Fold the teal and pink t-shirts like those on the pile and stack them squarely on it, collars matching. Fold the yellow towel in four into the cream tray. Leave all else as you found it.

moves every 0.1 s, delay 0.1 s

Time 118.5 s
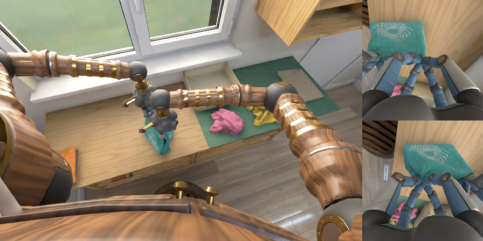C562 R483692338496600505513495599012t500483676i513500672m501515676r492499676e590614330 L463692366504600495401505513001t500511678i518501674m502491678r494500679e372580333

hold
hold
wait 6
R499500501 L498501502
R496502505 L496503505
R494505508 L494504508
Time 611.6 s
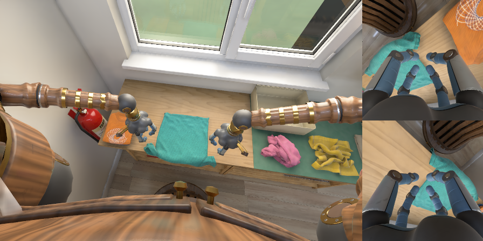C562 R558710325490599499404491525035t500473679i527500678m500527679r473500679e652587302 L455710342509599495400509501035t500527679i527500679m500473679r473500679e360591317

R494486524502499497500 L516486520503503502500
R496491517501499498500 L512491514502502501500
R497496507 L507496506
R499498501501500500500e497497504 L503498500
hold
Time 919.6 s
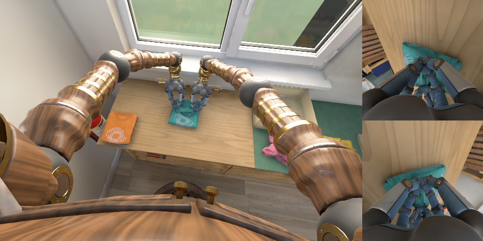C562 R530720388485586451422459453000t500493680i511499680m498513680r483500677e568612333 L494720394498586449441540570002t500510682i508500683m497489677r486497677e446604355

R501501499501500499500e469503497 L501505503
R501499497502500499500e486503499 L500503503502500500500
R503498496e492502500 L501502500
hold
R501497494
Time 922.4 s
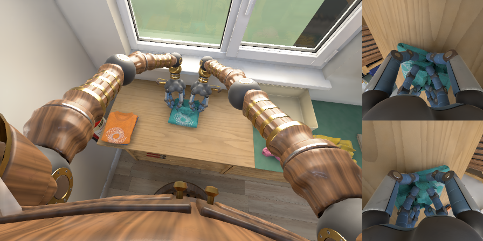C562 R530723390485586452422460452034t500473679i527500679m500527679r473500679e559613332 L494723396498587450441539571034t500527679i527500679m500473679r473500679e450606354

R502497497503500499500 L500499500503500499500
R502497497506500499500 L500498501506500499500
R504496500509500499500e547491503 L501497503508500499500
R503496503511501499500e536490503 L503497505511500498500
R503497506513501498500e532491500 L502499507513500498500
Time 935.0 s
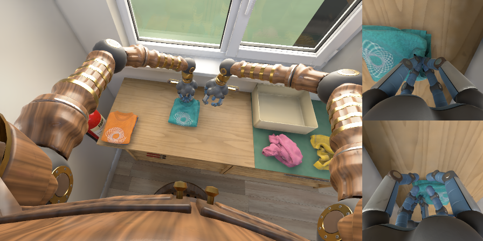C562 R550710396486599503419490441034t500473679i527500679m500527679r473500679e623594324 L513724409499600496442502581002t500509679i509499681m502488681r490500682e443595358

hold
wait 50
L499499500t500473481i461501469r543500467
L500499501t500483487i474501480m498531477r530500477
L500498501t500504497i496501491m498505493r502500494
L500498501t500514500i518501500m498485500r483499499
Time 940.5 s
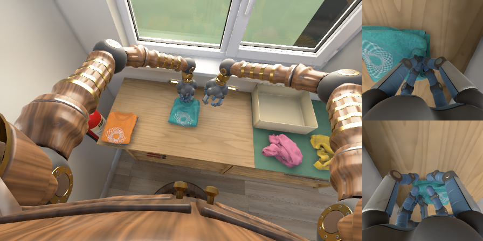C562 R550710396486599503419490441034t500473679i527500679m500527679r473500679e623594324 L513724409499600497442502581003t500511678i510500679m502488680r489501681e444595358

L500499501t500515501i519500500m498485499r480499501
L500499501i515500501m499486500r485499499
L500499501t500505500i505500500m499495500r495500499
L500499501m500499500r501500499
L500499501
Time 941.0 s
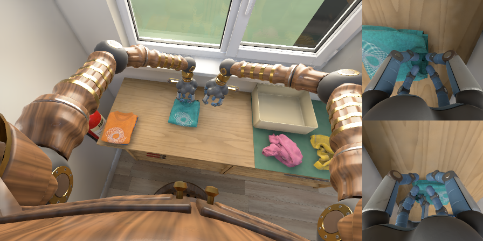C562 R550710396486599503419490441034t500473679i527500679m500527679r473500679e623594324 L513724411499600497442502581033t500526679i526500679m500473679r473500679e444595358

Lm500501500
hold
L500499500
L500498504501500500500
L501497507502500500500
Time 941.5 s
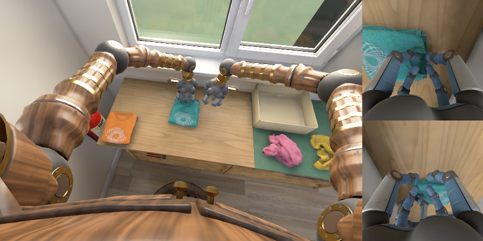C562 R550710396486599503419490441034t500473679i527500679m500527679r473500679e623594324 L513724412499600497442502581032t500526679i526500679m500474679r474500679e445596358

L501495507503500500500
L500492507503500499500
L498487506502500499500
L495483503502500500500e497489503
L490480499501500499500e489485504
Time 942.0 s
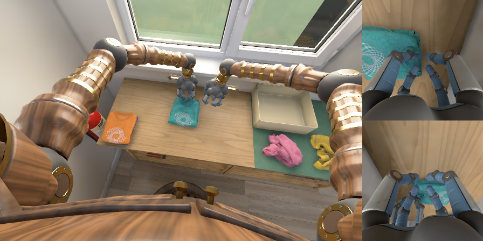C562 R550710396486599503419490441034t500473679i527500679m500527679r473500679e623594324 L513719416500600502442499581032t500526679i526500679m500474679r474500679e443592359

L485478496500500498500
L476481493499500498500
L471485491498500498500
L469490490498500498500
L471493491498500498500e474496496
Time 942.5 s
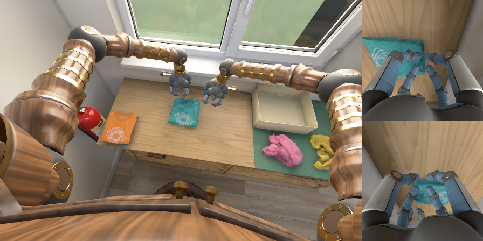C562 R550710396486599503419490441034t500473679i527500679m500527679r473500679e623594324 L502710413503600501442501581032t500526679i526500679m500474679r474500679e430585360

L483497494
L495499497
L501499498500500500500
hold
L500499499
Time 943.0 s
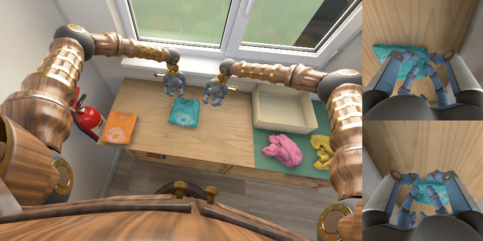C562 R550710396486599503419490441034t500473679i527500679m500527679r473500679e623594324 L496709412505600500442503581032t500526679i526500679m500474679r474500679e421583359

R499499498t500497500i503500500m500503500r497500500 Lt500503500i503500500m500497500r497500500
R495499499t500491500i509500500m500508500r492500500 L499499498500500499500t500509500i508500500m500491500r491500500
R491499501t500490500i510500500m500510500r490500500 L500500497t500511500i511500500m500489500r488500500
R488500502i508500500 L500502496500500499500m500491500r491500500
R485501503 L500503495500500498500
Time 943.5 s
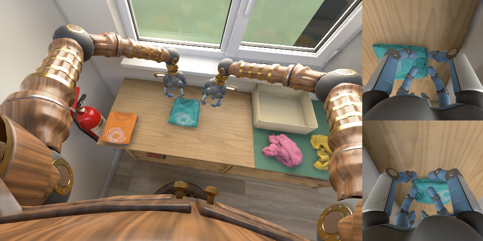C562 R547710397486599503419490442053t500463679i536500679m500536679r464500679e620595325 L496710411506600499442504581053t500537679i536500679m500464679r464500679e420583358

R483502503 L500504495499500497500
R484504503500500501500e482506508 L500505494499500497500
R485505503 L499506495500500497500
R487506503 L499506495500500498500
R488506502 L500507495500500498500
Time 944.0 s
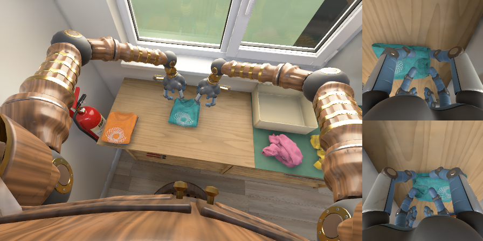C562 R539713399485599502420489442055t500463679i538500679m500538679r463500679e614596328 L496713409511599499442507581056t500538679i537500679m500462679r462500679e418586357

R490507501 L500508495500500497500
R491509501501500501500 L500510496
R492511501 L500511496500500499500e506510499
R495514501 L500512496500500499500
R496516501 L501514496
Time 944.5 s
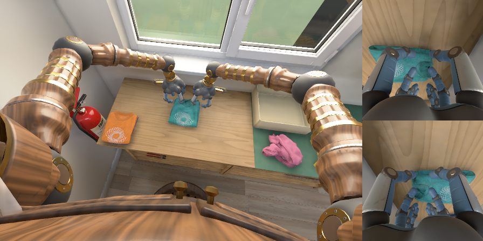C562 R534718401484599503420489441055t500463679i538500679m500538679r463500679e608601329 L496719407514599498443510581056t500538679i537500679m500462679r462500679e417590356

R497515500 L501514497500500499500
R499512499e489507501 L500511498
R500509499 L500509498
R500506499 L500507499
R500503498 L500503499
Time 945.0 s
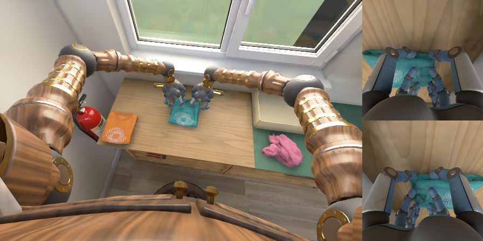C562 R533726401484599503420489441055t500463679i538500679m500538679r463500679e603606329 L496726407515599498443511581056t500538679i537500679m500462679r462500679e418597354

hold
hold
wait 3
R500502499 L501502499
R500505499 L501504499
R500505498 L500505499
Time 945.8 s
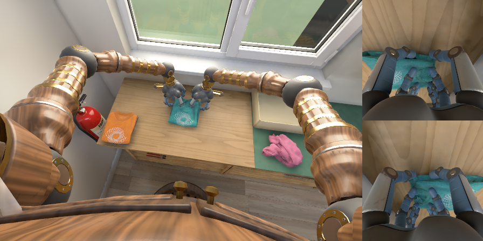C562 R533727402484599503420489441055t500463679i538500679m500538679r463500679e603606329 L496727407515599498443511581056t500538679i537500679m500462679r462500679e418597354

R501503499 L500503499
L500501499
Rt500499500
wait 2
R500500499t500504500i496500500m500496500r505500500 L501500499t500495500i495500500m500504500r505500500
R499500499 L502500498
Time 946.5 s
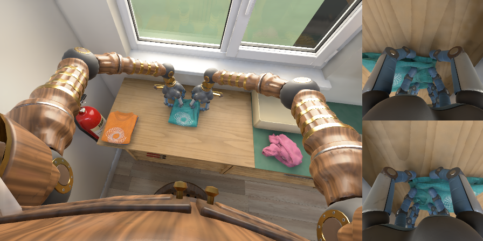C562 R533729402484599503420489441054t500463678i538500679m500537679r463500679e602608329 L496729407515599498443511581056t500537679i537500679m500462679r463500679e419599354

R498500499t500504500i496500500m500496500r505500500 Lt500495500i495500500m500505500r505500500
R498500499t500504500i496500500m500495500r505500500 L502499499t500495500i495500500m500505500r505500500
Rt500504500i496500500r505500500 L502500499t500495500i495500500m500505500r505500500
R499500499t500504500i496500500m500495500r505500500 Lt500495500i495500500m500505500r505500500
R499500499t500504500i495500500m499495500r505500500 L502500499t500495500i495500500m499505500r506500500
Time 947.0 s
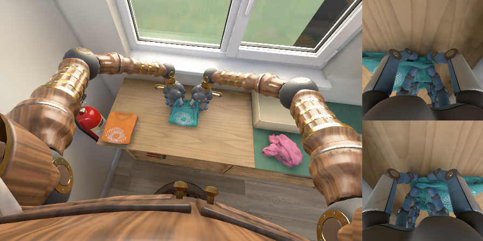C562 R532729402484599503420489441043t500470678i532500679m501532679r469500679e601608329 L497729407515599498443511581042t500529679i530500679m501468679r469500679e420599354

R499500499t500504500i495500500m499495500r506500500 L502500499t500495500i494500500m499506500r506500500
R499501500t500504500i495500500m499495500r506500500 Lt500495500i494500499m499506499r506500499
R499501500t500504501i495500500m499494500r506500500 L501501498t500495500i494500499m499506499r507499499e507501502
R499501500t500504500i495500500m499494500r507500499 L502501498t500495500i494500500m500506499r506499499
R499501500t500505500i495500500m499500500r507501499 Lt500495500m500503500r506499500
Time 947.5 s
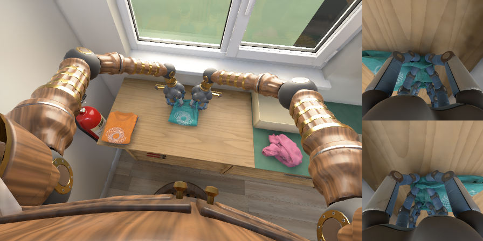C562 R531729402484599503420488441032t500476679i525500679m501527679r476499680e601608329 L498729407515599498443511581029t500522679i523500679m500473679r476501679e420598354

R499502500t500505500i494500500m499501499r507501499 L502501499t500495500i494500500m500500499r506499500
R498502499t500505500i494500499r507501499 L502501498t500494499i493499499m499500499r507499499
R498501499t500506500i493500500r508501499 L503502498t500494500i492499499r508500499
R498501499t500506499i494500499r503501498 Lt500494499i492499499r503500498
R498502499t500507499i493500499 L503502497t500493499i492500499m499500500
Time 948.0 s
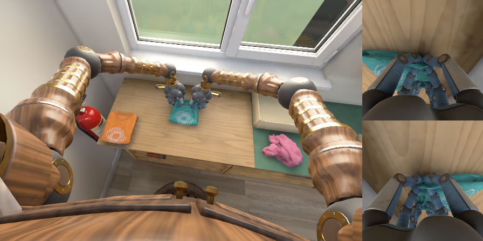C562 R531729402484599503420489441024t500483680i518500680m501527679r482500681e600608330 L499728407515599498443511581022t500515680i516500680m501474679r481500681e421598355

Rt500507499i492500499 Lt500498498i491500498
R497502499t500504499r502500499 L503502497t500493496i490500495m499507497r510501496
Rt500500499 L503502497t500483490i476500484m499521489r524501487
Rt500512493i483500490m499486494r516499491 Lt500474483i465500473m499532480r536500476
Rt500522487i470500479m499473485r530500481 Lt500472481i461501469m499533478r538501472
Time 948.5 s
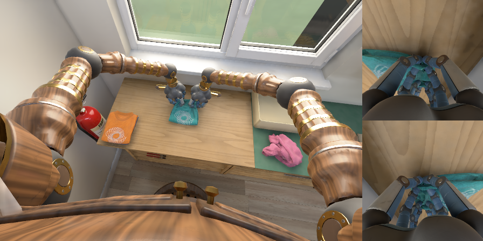C562 R530729403484599503420489441021t500486680i514500681m501527678r481500680e599608330 L499729407515599498443510581013t500512679i512498680m501479676r483498679e422598355

Rt500528481i461499469m499465477r538500472 Lt500474482m500530480r537502473
R499501498t500526482m499470480 Li462502470
Ri463497471r535497475
Rm500472482
hold
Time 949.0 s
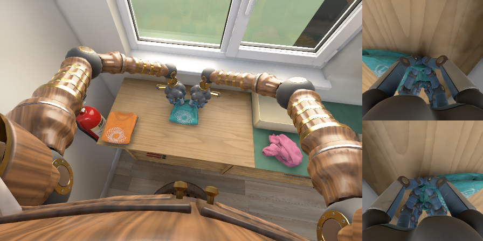C562 R530729402484599503420489442010t500490678i512503679m500520675r484503678e599608330 L499729407515599498443511581010t500511678i512498680m500481675r483498678e421598355

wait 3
R500497498 L501498497
R500493497 L501493497
R499488497501500500500 L501488496501500500500
R499483496502500499500t500520487i469497478m500479487r529497481e505488503 L500484495
R500481494502500499500t500514492i477497486m500487493r521497488e507487503 L499481494502500500500r536503474
R500481493502500500500t500512493i481497488m500491495r517497490e509489501 L499481493502500500500
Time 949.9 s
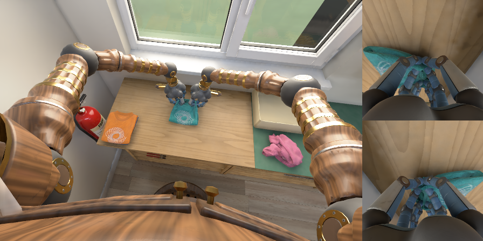C562 R529724401485599505420491441010t500490678i512503679m500519675r484503678e604603330 L499723405515599499443509581010t500510678i512498680m499481675r484497678e417593355

R500482492t500512493r517497490 L499482492502500500500
R500483492501500500500 L499483492
R500487493501501500500 L499487493501500500500e496491501
R500491495501500500500 L500491495e499494501
R500495497 L500495497e501499500
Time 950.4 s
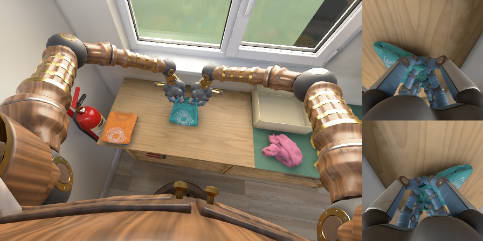C562 R529716398485599508419492442011t500489679i513503680m500520676r484503678e609598330 L499715402516599503442507581010t500510678i512498680m499481675r484497678e413587356

Le503503500
hold
hold
L500499498
hold
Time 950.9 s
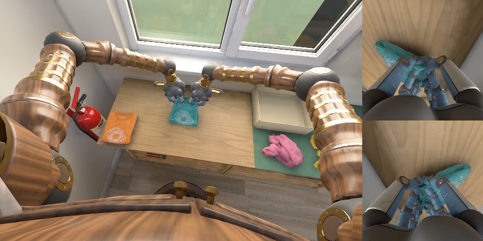C562 R529715397485599508419493441011t500489679i513503680m500520676r484503678e610598330 L499714402516599503442507581010t500510678i512498680m499481675r484497678e413586356

R500495497 L500495497
R500489494 L499489494
R499482490 L499482490
R498477487 L498477487e491483500
R497473485e508484501 L498473485e491481501
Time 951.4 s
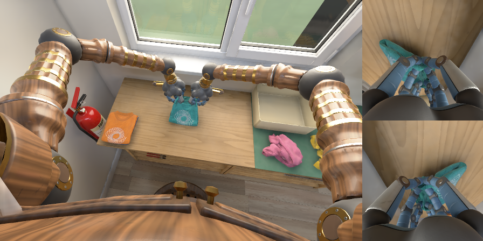C562 R529709394485599508419493441011t500489679i513503680m500520676r484503678e613594329 L498709399516599503442507581010t500510678i512498680m499481675r484497678e409580355

R497470483t500514492i479497486m500488494r519497489e509482501 L498471483e489481499
R495470482t500512493i480497488m500490495r517497490e508483501 L496470482e488481497
R493471481499500500500t500515491i477497485m500486492r521497487 L494470481499500500500e487479497
R490470482498500500500t500517489i473497482m500483490r524497485 L490470482498500500500e485481495
R486470482t500520487i470497479m500480488r528497482 L486470482e482481493
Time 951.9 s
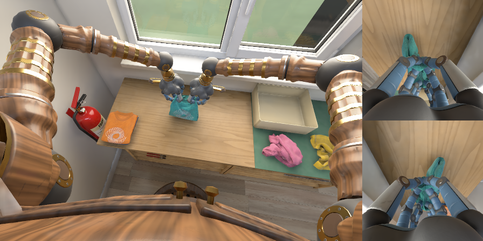C562 R526693386485599508419493442011t500490679i513503680m500520675r484503678e619583330 L495693390516599503442507581010t500510678i512498680m499481675r484497678e400567354

R482473482498500500500t500522486i467497476m500477486r531497479e497494503 L483472482498500500500e481481492
R479477481497500500500t500519488i470497479m500480488r527497482e492493506 L480477482e481484491
R478481483t500521486i467497476m500477486r531497479e488490508 L478481484498501500500e480486489
R477486485499499501500t500516490i475497483m500485491r523497486e486495508 L476486484
R474490485499499501500t500512492i480497487m500489494r518496489e484499508 L475490484498500500500
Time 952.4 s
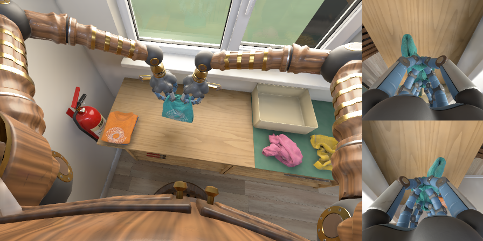C562 R516681377485599505419491442010t500490678i512503679m500520675r485504678e616578332 L486681382516599501443509581010t500510678i512498680m499481675r484497678e391558349

R472491486t500512493i481497488m500490495r517497490 L472491485
R470491486499499500500 L470492486499499501500
R468492486r517497490 L468493486e478489483
R466493487 L466493486
R466495487 L465494487499500500500
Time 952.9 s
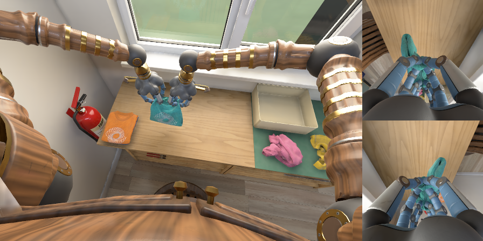C562 R500677370485599504420490441011t500489679i513503680m500520676r484503678e606577337 L470676374515599499442510581010t500510678i512498680m499481675r484497678e377552339

R466496488e471502509 L466496488
R466497489499499501500e468501509 L467497489
R467498490 L467498489
R468499489 L468498489499499501500e483493480
R468499490 L468499489e484493480
